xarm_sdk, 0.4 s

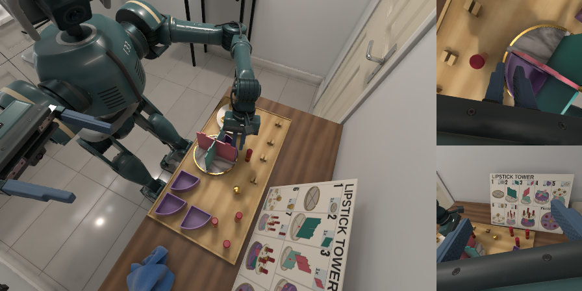R 358 -266 430, 91 29 -29, 33 -94 10, 110. L 500 45 99, 8 -30 -95, -95 -30 2, 14. Base. Camera 598 -297 701, -23 45 -86, 89 45 0
right.set_servo_cartesian([358.5, -265.7, 430.3, 161.4, -72.1, 37.3])
right.set_gripper_position(850)
left.set_servo_cartesian([500.5, 44.9, 99.0, 179.0, -17.8, -72.1])
left.set_gripper_position(105)
base.move(0.0, 0.0, 0.0)

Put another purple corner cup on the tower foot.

right.set_servo_cartesian([380.7, -266.4, 389.4, 161.3, -63.0, 44.1])
right.set_gripper_position(530)
left.set_servo_cartesian([489.7, 84.8, 117.4, 179.7, -19.7, -64.6])
base.move(-0.2, 0.1, 0.0)
